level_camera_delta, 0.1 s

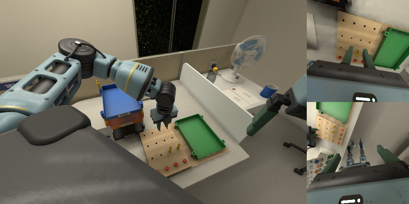R 252 206 102, 0 100 0, 84 0 -54, 110. L 45 491 337, -1 100 1, 94 0 35, 30. Base. Head 32 44. Camera 660, 0 69 72, 100 0 0

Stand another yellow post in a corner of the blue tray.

R500499500 L523533463500500500500
